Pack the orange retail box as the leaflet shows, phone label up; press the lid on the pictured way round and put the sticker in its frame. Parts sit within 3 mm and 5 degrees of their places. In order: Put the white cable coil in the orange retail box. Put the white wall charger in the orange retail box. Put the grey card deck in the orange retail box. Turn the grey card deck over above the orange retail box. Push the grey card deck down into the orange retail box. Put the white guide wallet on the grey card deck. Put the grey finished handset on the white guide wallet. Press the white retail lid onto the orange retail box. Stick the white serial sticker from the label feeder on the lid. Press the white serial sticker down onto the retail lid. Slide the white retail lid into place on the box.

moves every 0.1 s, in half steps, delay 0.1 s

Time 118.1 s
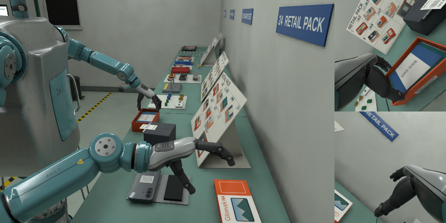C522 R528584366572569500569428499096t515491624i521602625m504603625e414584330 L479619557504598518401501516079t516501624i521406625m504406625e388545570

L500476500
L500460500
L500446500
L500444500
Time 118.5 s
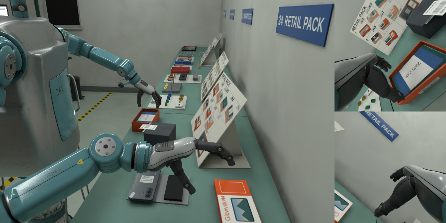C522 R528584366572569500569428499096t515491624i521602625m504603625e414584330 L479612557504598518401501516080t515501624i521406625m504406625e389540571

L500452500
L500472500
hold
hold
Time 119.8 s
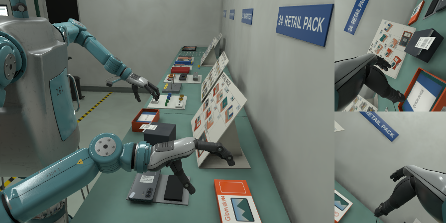C522 R528584366572569500569428499096t515491624i521602625m504603625e414584330 L480598533537591519414527543085t515503624i521403625m504403625e390525573

L503500392489516482500
L503504392488512487500
L503504392485510490500
L503506392482508493500
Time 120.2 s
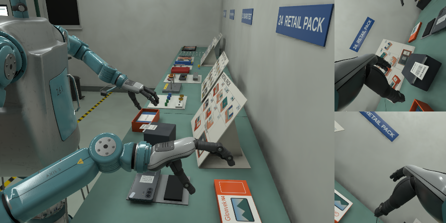C522 R528584366572569500569428499096t515491624i521602625m504603625e414584330 L482598509552585507424542550085t515503624i521403625m504403625e391546570

L505510393481508497500
L505512393482506503500
L505514393482502506500
L506516392484500510500e543584426
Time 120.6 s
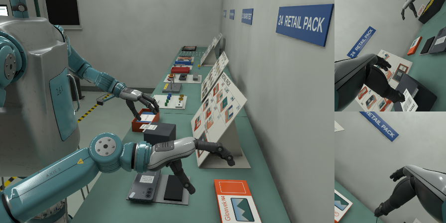C522 R528584366572569500569428499096t515491624i521602625m504603625e414584330 L483600485554584493428550548085t515503624i521403625m504403625e396569559

L508518393485498514500e548574417
L508520393487496518500e548570407
L508522393487494521500e546564397
L508528393493488526500e548556383
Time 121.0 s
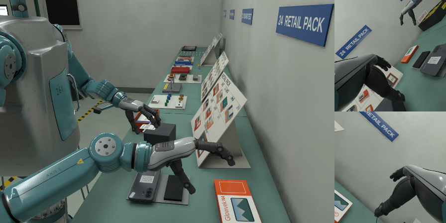C522 R528584366572569500569428499096t515491624i521602625m504603625e414584330 L485604462546588484422548541085t515503624i521403625m504403625e406586541

L509532394500482531500
L511538396507474541500
L511542398513470546500
L507540409515470544500e556492355
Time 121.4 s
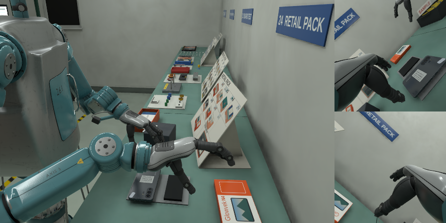C522 R528584366572569500569428499096t515491624i521602625m504603625e414584330 L486611439525596488408528529085t515503624i521403625m504403625e417596512

L506532426513474537500e557474394
L504518459509484521500e538478443
hold
hold
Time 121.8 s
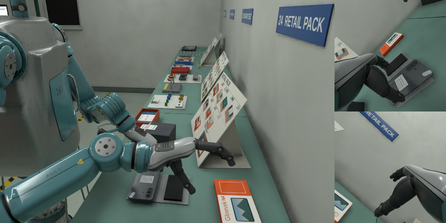C522 R528584366572569500569428499096t515491624i521602625m504603625e414584330 L487618424500600500401500512085t515503624i521403625m504403625e428593489

hold
L502520501e505500512
L500538503e512496523
L499542504e516494524
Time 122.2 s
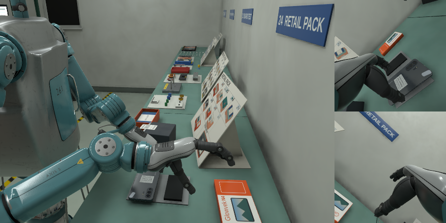C522 R528584366572569500569428499096t515491624i521602625m504603625e414584330 L487620424500600500401500512085t515503624i521403625m504403625e429593490

L499536502e514494520
L500532500e508498512
L500528500
hold
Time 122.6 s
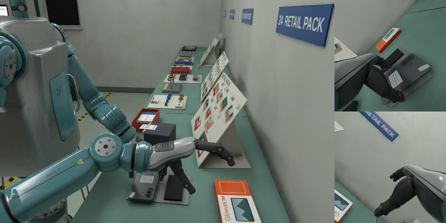C522 R528584366572569500569428499096t515491624i521602625m504603625e414584330 L487628425501600500401501512085t515503624i521403625m504403625e431592494

L499506502
L500502500502500501500
hold
hold
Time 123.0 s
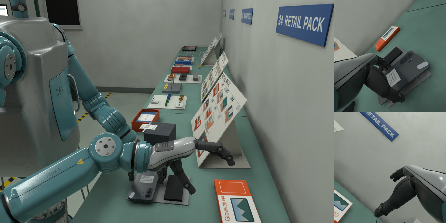C522 R528584366572569500569428499096t515491624i521602625m504603625e414584330 L487630425500600500401500512085t515503624i521403625m504403625e431592494

Lt500497500i500503500m500503500
Lt500492500i500509500m500508500
Lt500497500i500502500m500501500
Lt500484501i500510501m500505500
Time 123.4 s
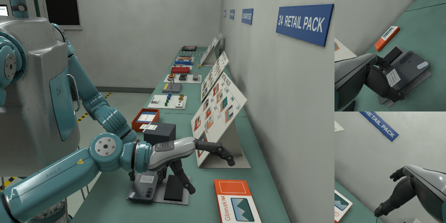C522 R528584366572569500569428499096t515491624i521602625m504603625e414584330 L487630425500600500401500512075t515498625i521408625m504408625e431592494

Lt501472498i499517500m500508499
Lt502460494i499526498m500515498
Li499526498
Lt502462493i500527497m500514498
hold
Li499526498
L500496500t502464494i499524498m500512499
